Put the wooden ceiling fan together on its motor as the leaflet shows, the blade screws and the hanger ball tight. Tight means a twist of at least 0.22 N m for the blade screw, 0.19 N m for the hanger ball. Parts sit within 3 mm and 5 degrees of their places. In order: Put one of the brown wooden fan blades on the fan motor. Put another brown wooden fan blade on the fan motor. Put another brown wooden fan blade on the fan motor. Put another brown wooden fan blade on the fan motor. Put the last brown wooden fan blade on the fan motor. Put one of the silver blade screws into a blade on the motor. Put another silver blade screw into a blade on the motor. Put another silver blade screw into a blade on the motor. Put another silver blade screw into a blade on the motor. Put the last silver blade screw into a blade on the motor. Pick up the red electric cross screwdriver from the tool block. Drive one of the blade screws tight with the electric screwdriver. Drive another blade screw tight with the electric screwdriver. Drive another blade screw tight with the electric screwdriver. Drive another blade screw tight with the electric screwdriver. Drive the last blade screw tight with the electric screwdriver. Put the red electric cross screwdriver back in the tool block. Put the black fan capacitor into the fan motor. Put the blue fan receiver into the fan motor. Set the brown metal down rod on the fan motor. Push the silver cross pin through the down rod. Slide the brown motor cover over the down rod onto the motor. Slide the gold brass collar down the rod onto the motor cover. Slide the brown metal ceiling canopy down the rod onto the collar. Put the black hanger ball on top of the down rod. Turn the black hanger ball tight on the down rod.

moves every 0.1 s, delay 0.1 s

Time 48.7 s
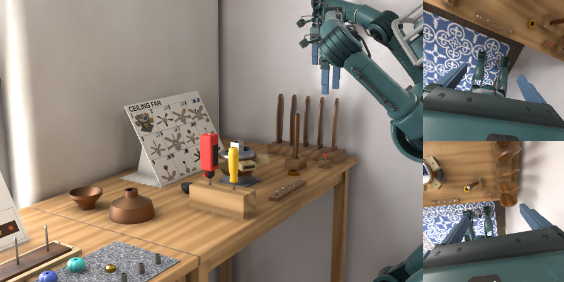C514 R598553758501600500545500590110e639519699 L590566664501600500545499589110e579526591

hold
R500499500 L500499500
R500495500e500495500 L500495500e500495500
R500489500e500489500 L500489500e500489500
R500484500e500483500 L500484500e500483500
R500480500e500480500 L500480500e500480500
R500476500e500478501 L500476500e501478500
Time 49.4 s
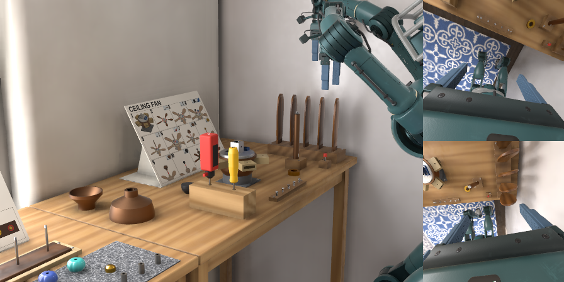C514 R598550758501600500545500590110e639515699 L590562664501600500545499589110e579522591

R500474500e500479502 L500474500e501478501
R500476500e500479501 L500476500e501478500
R500478500e500479501 L500478500e500479500
R500479500e500479501 L500478500e500479500
R500480500e500479500 L500480500e500479500
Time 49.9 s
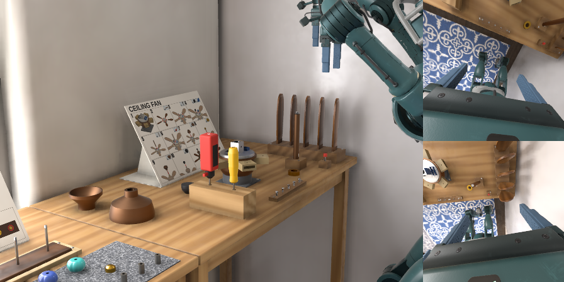C514 R598536758501600500545500590110e639503700 L590548664501600500545499589110e579510591

R500480500e500479500 L500480500e500479500
R500480500e500479499 L500480500e499479500
R500479500e500479500 L500479500e500479500
R500478500e500479500 L500479500e500479500
R500479500e500479500 L500479500e500479500
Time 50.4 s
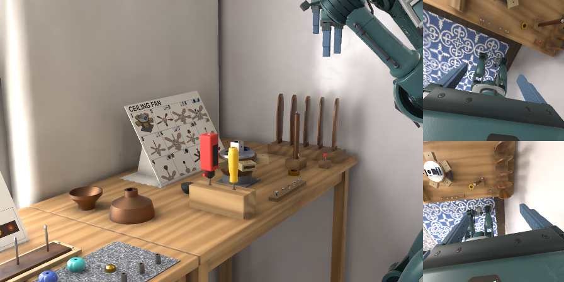C514 R598525758501600500545500590110e639492700 L590537664501600500545499589110e579499591

R500480500e500479500 L500480500e500479500
R500479500e500479500 L500480500e500479500
R500479500e500479500 L500479500e500479500
R500480500e500479500 L500480500e500479500
R500480500e500480500 L500480500e500480500
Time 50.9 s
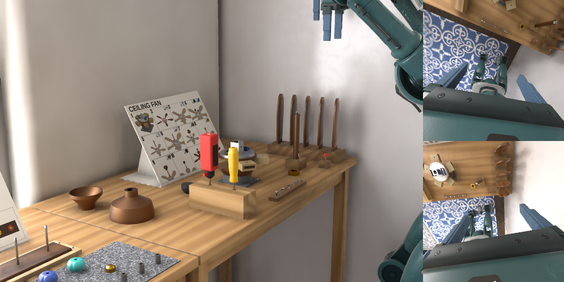C514 R598513758501600500545500590110e639481700 L590526664501600500545499589110e579488591

R500480500e500480500 L500480500e500480500
R500480500e500480500 L500479500e500480500
R500480500e500480500 L500480500e500480500
R500481500e500480500 L500481500e499480500
R500485500e499480498 L500485500e498481500
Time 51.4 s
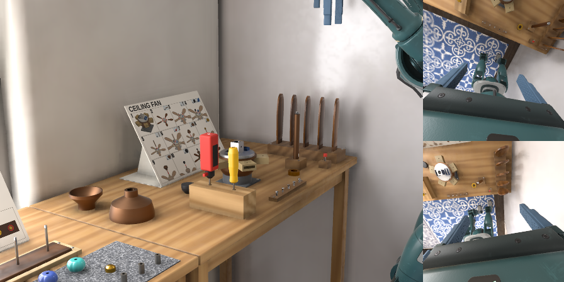C514 R598503758501600500545500590110e639470700 L590515664501600500545499589110e579477591

R500489500e499484497 L500490500e498485499
Re499492498 L500495500e499492500
hold
hold
hold
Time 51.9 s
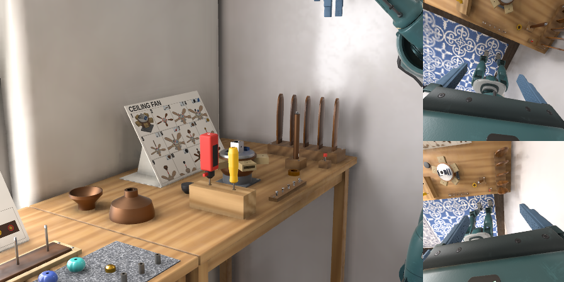C514 R598498758501600500545500590110e639463699 L590510664501600500545499589110e579471591

hold
R500499500
B502502499
B504506499
B507511498
B510514497
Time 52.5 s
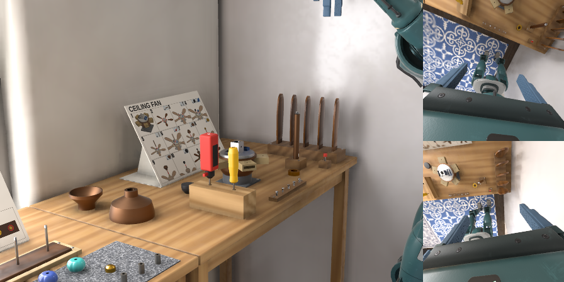C514 R597498758500600500545500589110e638463698 L589510663500600500546500589110e578471590

B513518496
B516521495
B518524495
B520527494
B522530494
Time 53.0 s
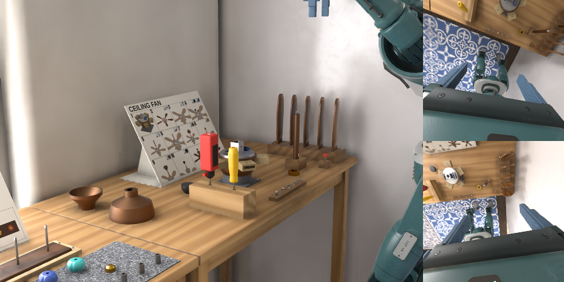C514 R587498753500600500546500589110e628463693 L577510659500600500547500588110e566471586

B523532493
B525534492
B527536492
B528538492
B528539492
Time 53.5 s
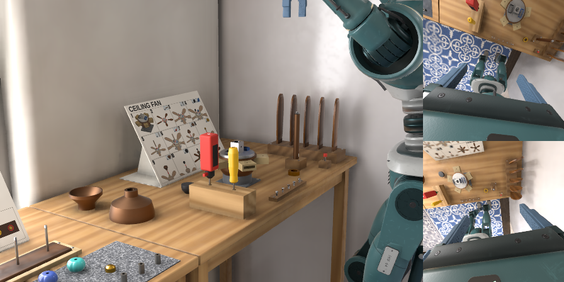C514 R570498745500600500549500587110e610463685 L558510651500600500549499587110e545471579

B528539491
B529539491
B529539491
B528538492
B527537492
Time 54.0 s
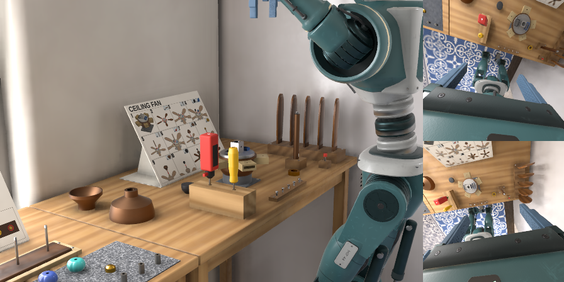C514 R552498738500600500551500586110e589463675 L537510644501600500552499585110e520471572

B526535492
B525534492
B523532493
B521530494
B520527494
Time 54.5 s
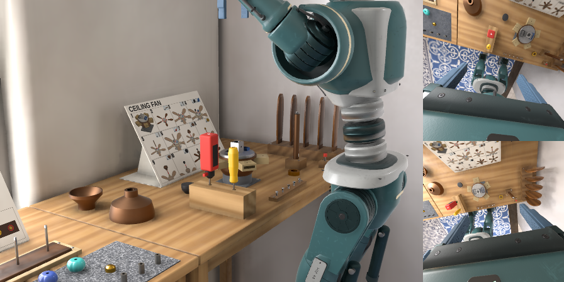C514 R533498730501600500554500584110e569463667 L514510637501600500555499584110e498471566

B518524495
B515521495
B513518496
B510514497
B507510498
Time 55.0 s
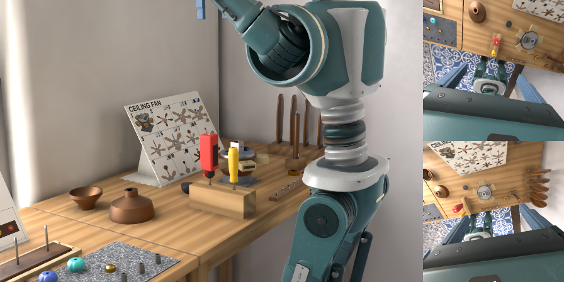C514 R522498726501600500555500583110e556463662 L502510633501600500556499583110e483471562

B504506499
hold
hold
hold
R500500501
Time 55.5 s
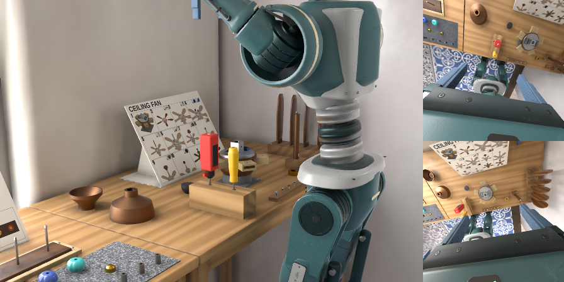C514 R520498725501600500556500583110e553463661 L500510632501600500556499583110e479471561

R497502503501498501500
R493506508503495502500
R489510514504492504500
R485514520506490505500e493507505
R481517525509487506500e490510505
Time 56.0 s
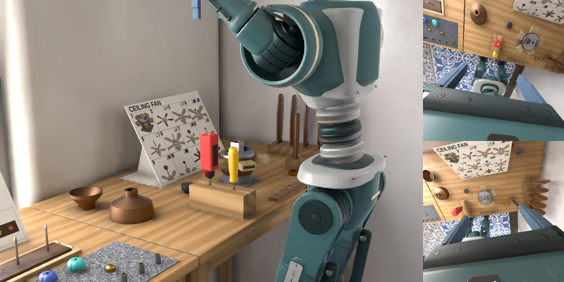C514 R516501730496600504548498588110e552464662 L499510632501600500556499583110e479471561

R477520530512484507500e489511506
R475521535514482508500e489512508
R474522541517481507500e488514509
R474522545520481506500e488516509
R475522548523481505500e487517509
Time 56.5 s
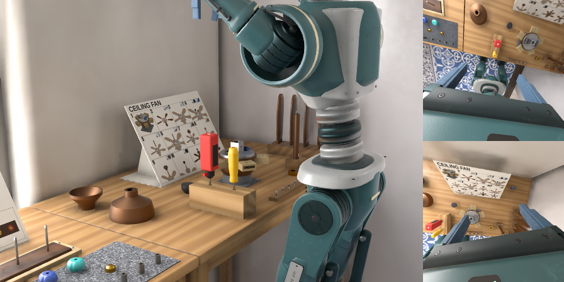C514 R503512748479595524520480596110e546470666 L500510632501600500556499583110e479471561

R478520550526481503500e487519509
R482517551529482500500e486521509
R487515553531484497500e487523509
R493513553533487494500e487524509
R500510551533490491500e488525508
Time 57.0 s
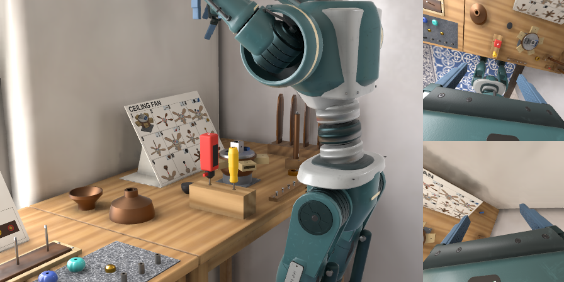C514 R493522774465574557490436576110e539481672 L499510632501600500556499583110e479471561

R507506547534493488500e489525508
R513503543533497486500e490525507
R519502537532500483500e490525506
R525500532530503481500e491525506
R528498527528506480500e493525505
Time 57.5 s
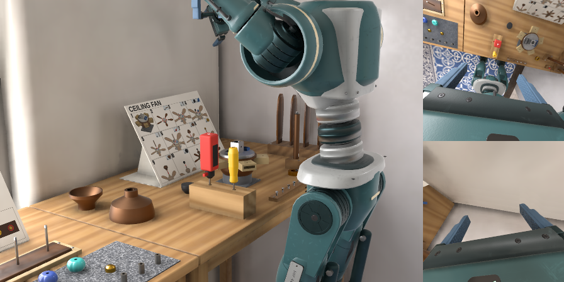C514 R498525797472538588465410527110e534495676 L499510632501600500556499583110e479471561

R530497521525508480500e494524505
R529497514521509480500e495522505
R528497509518510481500e496520503
R526497505516510484500e497517502
R523497502513509486500e498513502
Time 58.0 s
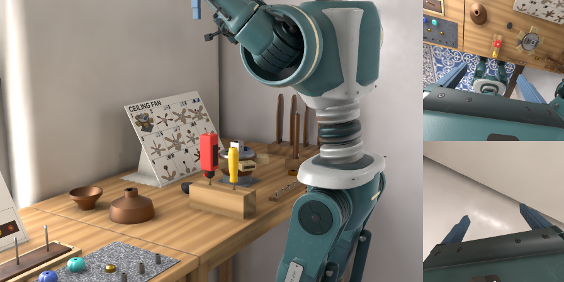C514 R513523806494505600436423500110e531507679 L499510632501600500556499583110e479471561

R519497500510508488500e498511501
R514498500507507491500e499509501
R509500499504505495500
R505500500502502498500
hold
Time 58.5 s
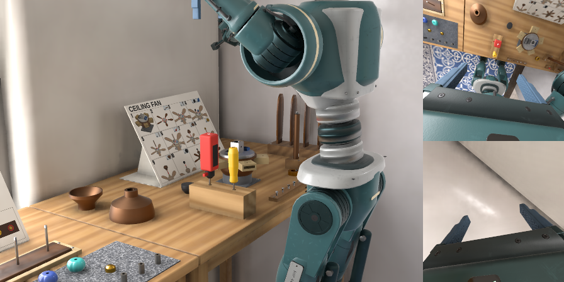C514 R521522807506490599424435498110e530512680 L499510632501600500556499583110e479471561

hold
hold
R501500500500500499500
R506498502502502497500
R516496504505504494500e503501506
R526494506508506489500e504504508
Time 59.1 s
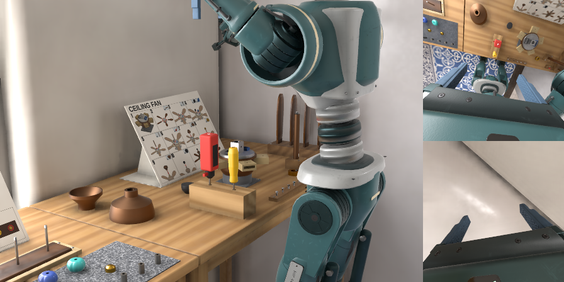C514 R522522807506488599423437497110e530513680 L499510632501600500556499583110e479471561

R534491507511508483500e506507513
R537488506514508479500e508508517
R537487505516507475500e509513517
R532487502517505471500e511513521
R525491500518502468500e514513522
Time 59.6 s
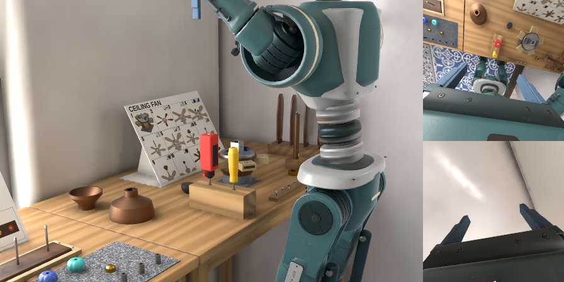C514 R539516810510464593406465497110e533517687 L499510632501600500556499583110e479471561

R517497497517498466500e515516522 Le500500500
R509507495514494466500e516517522
R504516493511490466500e517516520
R501524491507488469500e517516519
R501531490504486471500e517514516
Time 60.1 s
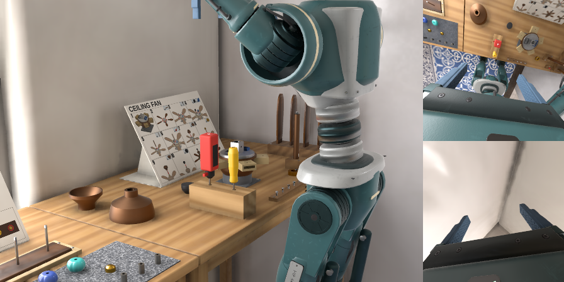C514 R547517809475442577404527489110e541524699 L499510632501600500556499583110e479470561

R501532489501486475500e517510516
R503532488499487480500e515509513
R503528488497489484500e511509509
R503522491497492489500e508506506
R502513494498495494500e505503504
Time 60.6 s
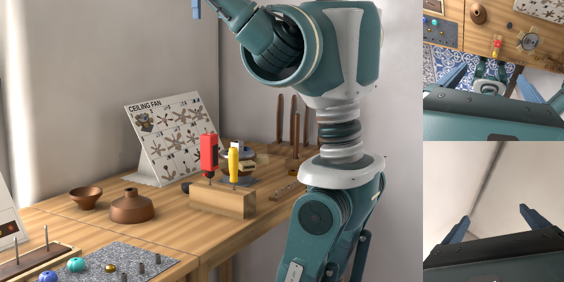C514 R549534803436460565429563469110e549531706 L500510632501600500556499583110e479471561

hold
R500501500500499499500
hold
R500500500
hold
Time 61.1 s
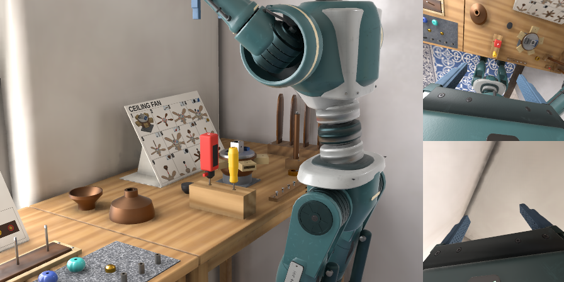C514 R549537801430465562434567465110e550532707 L499510632501600500556499583110e479471561

R500499500
R503497501501501500500
R506494503502502499500
R510491505502502497500e503506501
R513488506503503496500e504508502
R515485507504504496500e506507504
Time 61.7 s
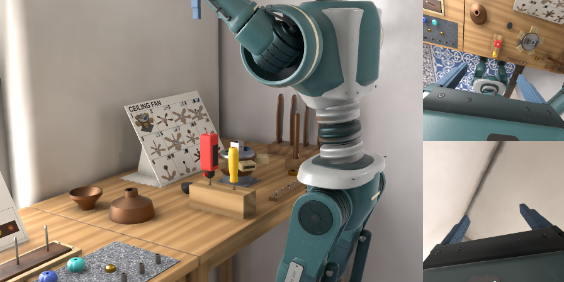C514 R551535802431464563435568467110e551532708 L499510632501600500556499583110e479471561

R517480507506504496500e507508504
R517476507507504495500e508509504
R517473506507505494500e509509505
R515468505508504493500e510511504
R511465503509504493500e512514505
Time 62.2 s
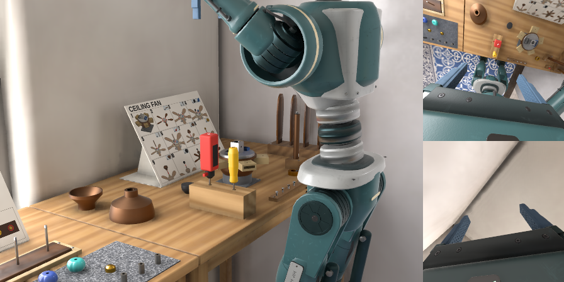C514 R560524806432464564440577480110e555537710 L499510632501600500556499583110e479471561

R505463501510503492500e512514504
R499463498510501492500e513513504
R491463495510500492500e514513505
R483464492510498491500e515514504
R475467489510497491500e516514504
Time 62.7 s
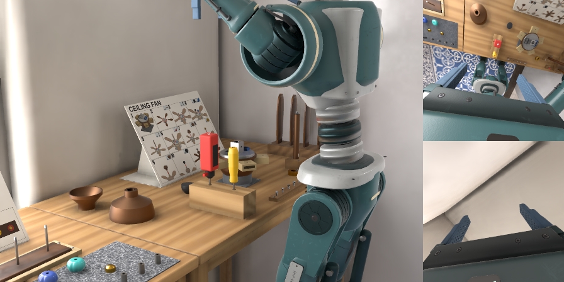C514 R562504806429463560452588497110e562544712 L499510632501600500556499583110e479471561

R466473486509495490500e516515503
R458480483508493490500e517514503
R450489480507491489500e518515502
R445499478505490489500e517513502
R442509476503489488500e518513501
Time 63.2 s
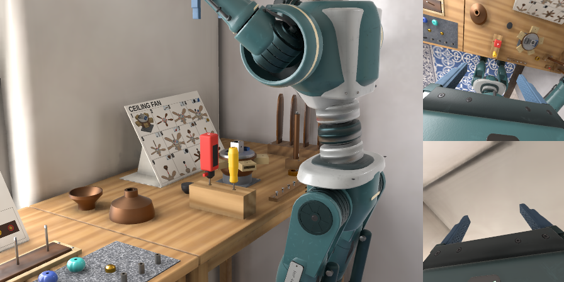C514 R542491798417469547469595507110e571551714 L499510632501600500556499583110e479471561

R442518474500488488500e519511502
R442527471498486488500e519510502
R447534470496486488500e519508502
R451542470493486488500e520506502
R459546470490487487500e521504502
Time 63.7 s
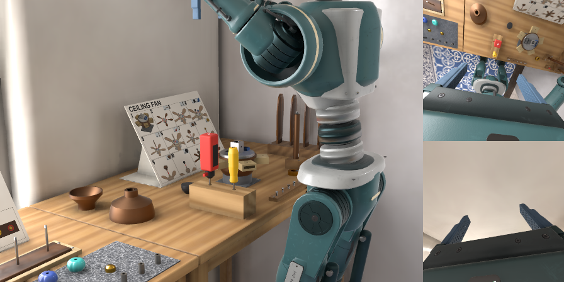C514 R512502783404489526490599502110e580557715 L499510632501600500556499583110e479471561

R466550471489488487500e521502503
R473552472488489487500e520501503
R480554474486490487500e519499503
R487553476485492486500e518498503
R492552478486494486500e517497503
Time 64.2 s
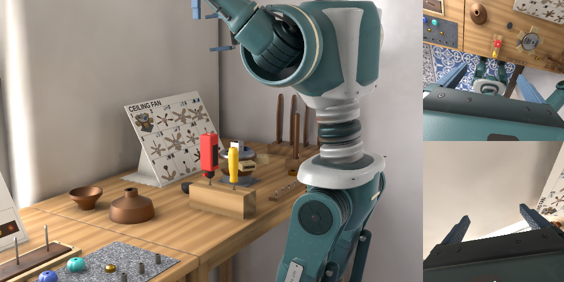C514 R495528768401516504515597481110e591558717 L499510632501600500556499583110e479471561

R496550481487495488500e515498502
R500546483487496489500e513498501
R503541486488497490500e512498501
R504535488490498491500e510498501
R505530491492499492500e508498501
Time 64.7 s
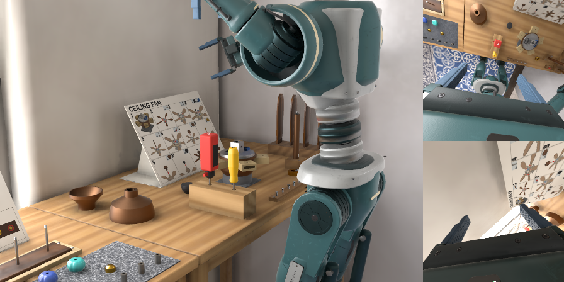C514 R493554758408537490538584461110e599557718 L499510632501600500556499583110e479471561

R504523493494500494500e507498501
R503516495496500496500e505499500
R502509497497500497500
R501503499
hold
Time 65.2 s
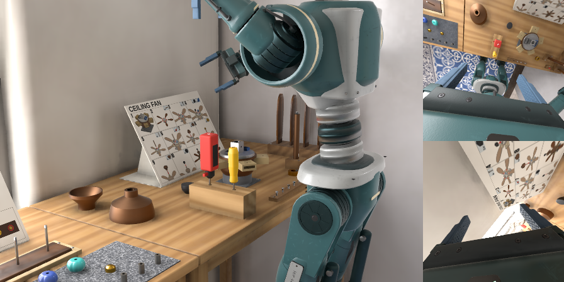C514 R495565754412545485546575453110e602557718 L499510632501600500556499583110e479471561

hold
R500500498501499500500
R499500492504496499500
R496501479508491496500
R494502465514484492500
R495504451520478489500
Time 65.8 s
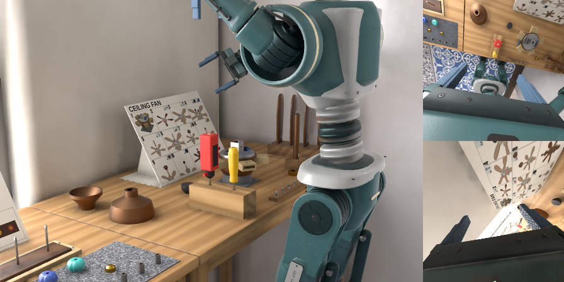C514 R494566750414548482551576460110e602556718 L499510632501600500556499583110e479471561

R500506444525473488500
R506508440529469486500e492494503
R512509443532468485500e490494503
R517509448534468485500e490493503
R522508455534469485500e491491503
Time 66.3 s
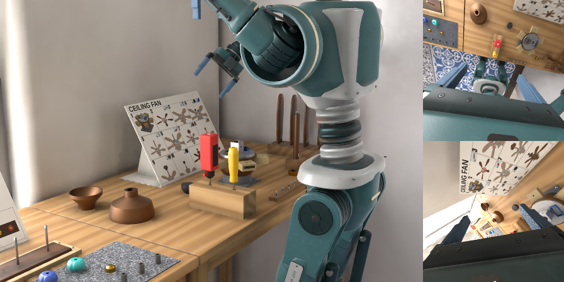C514 R496569721440576476571565528110e598553720 L499510632501600500556499583110e479471561

R524505464532471486500e491491503
R524502474530475488500e492493502
R522500481526479491500
R518499486521483493500
R512498492514489495500
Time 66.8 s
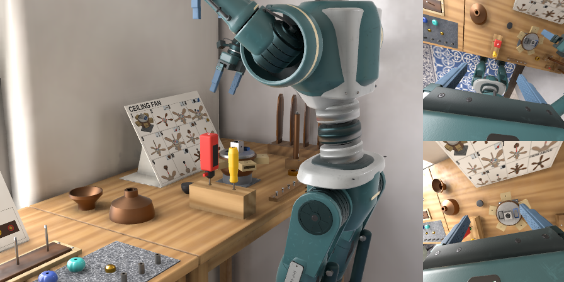C514 R509571703465594504550515585110e594549721 L499510632501600500556499583110e479471561

R507499496508494497500
R503499498503498498500
hold
hold
hold
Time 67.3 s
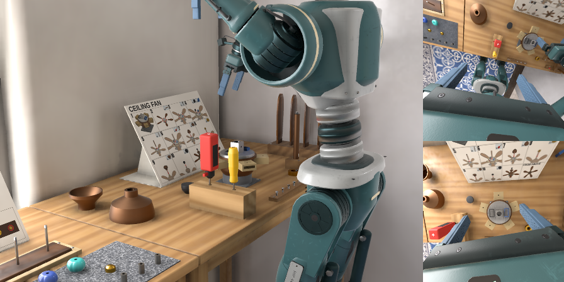C514 R512570701469594514541500591110e593547722 L499510632501600500556499583110e479471561

L497509510503505497460
L493519520505510495500
L488528530508514493500
L486533535510516491500
L486537537511518491500
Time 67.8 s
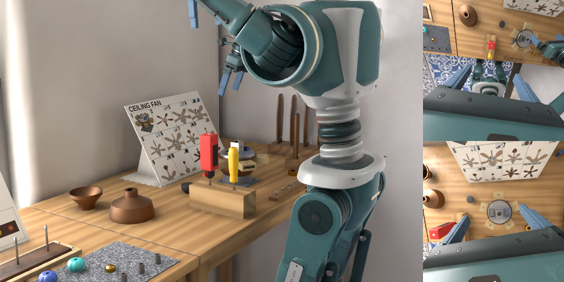C514 R512570701469594514541500591110e593547722 L497517640507599507566490574088e475477565

L486539536512518493500e484533514
L486541535513517495500e486533512
L486541532513516496500e487534510
L486543530513515497500e488536509
L486545528514515498500e490537508
